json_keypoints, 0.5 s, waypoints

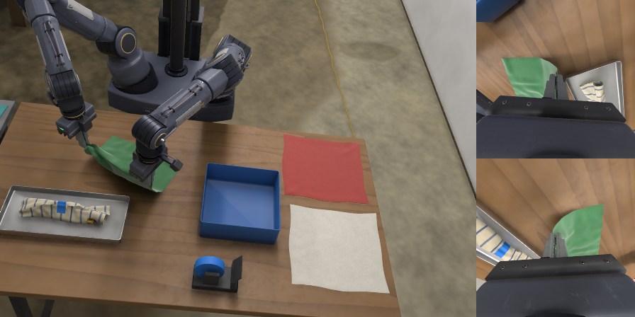R 473 -225 113, -3 12 -99, -87 49 9, 3. L 596 -11 114, -12 -3 -99, 86 -50 -9, 2. Base. Camera 1541 139 1248, -68 7 -73, -3 99 12
{"right": {"points": [476.7, -238.9, 232.4, 482.6, -230.6, 112.3, 462.9, -219.5, 114.2]}, "left": {"points": [610.1, -7.3, 233.0, 605.4, -17.0, 113.0, 586.2, -5.7, 114.9]}, "base": [0.0, 0.0, 0.000]}

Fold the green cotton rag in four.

{"right": {"points": [457.6, -229.3, 227.0, 472.0, -227.6, 107.4, 453.3, -219.2, 107.1]}, "left": {"points": [556.4, 14.8, 223.7, 564.3, 3.2, 104.1, 546.1, 11.6, 103.8]}, "base": [-0.7, -0.5, 0.000]}
